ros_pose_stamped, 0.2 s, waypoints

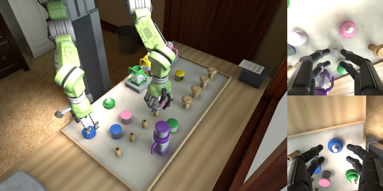R 390 -388 84, 0 0 -100, -99 16 0, 61, tips 19 -38 147, 18 38 147, -18 38 147, -18 -38 147. L 569 -138 97, 0 0 -100, 49 87 0, 26, tips 18 21 147, 18 -21 146, -18 -20 146, -18 20 146. Base. Camera 883 -626 760, -43 54 -72, 78 62 0
right_pose: {position: {x: 0.3905, y: -0.3884, z: 0.0836}, orientation: {x: -0.648, y: 0.761, z: 0.000, w: 0.000}}
right_gripper: {position: 0.0608}
right_thumb: {thumb_x: 0.0186, thumb_y: -0.0384, thumb_z: 0.1469}
right_index: {index_x: 0.0184, index_y: 0.0383, index_z: 0.1469}
right_middle: {middle_x: -0.0184, middle_y: 0.0385, middle_z: 0.1470}
right_ring: {ring_x: -0.0184, ring_y: -0.0384, ring_z: 0.1467}
left_pose: {position: {x: 0.5694, y: -0.1378, z: 0.0967}, orientation: {x: -0.251, y: -0.968, z: 0.000, w: 0.001}}
left_gripper: {position: 0.0258}
left_thumb: {thumb_x: 0.0184, thumb_y: 0.0211, thumb_z: 0.1465}
left_index: {index_x: 0.0184, index_y: -0.0207, index_z: 0.1464}
left_middle: {middle_x: -0.0184, middle_y: -0.0203, middle_z: 0.1462}
left_ring: {ring_x: -0.0184, ring_y: 0.0204, ring_z: 0.1462}
base: {forward: 0.0000, left: 0.0000, turn_left: 0.000}

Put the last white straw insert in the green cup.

right_pose: {position: {x: 0.3903, y: -0.3883, z: 0.0837}, orientation: {x: -0.648, y: 0.761, z: 0.000, w: 0.000}}
right_gripper: {position: 0.0613}
right_thumb: {thumb_x: 0.0186, thumb_y: -0.0390, thumb_z: 0.1469}
right_index: {index_x: 0.0184, index_y: 0.0386, index_z: 0.1470}
right_middle: {middle_x: -0.0184, middle_y: 0.0387, middle_z: 0.1469}
right_ring: {ring_x: -0.0184, ring_y: -0.0387, ring_z: 0.1467}
left_pose: {position: {x: 0.5694, y: -0.1373, z: 0.0956}, orientation: {x: -0.251, y: -0.968, z: 0.000, w: 0.001}}
left_gripper: {position: 0.0260}
left_thumb: {thumb_x: 0.0184, thumb_y: 0.0205, thumb_z: 0.1466}
left_index: {index_x: 0.0184, index_y: -0.0211, index_z: 0.1465}
left_middle: {middle_x: -0.0184, middle_y: -0.0206, middle_z: 0.1462}
left_ring: {ring_x: -0.0184, ring_y: 0.0207, ring_z: 0.1463}
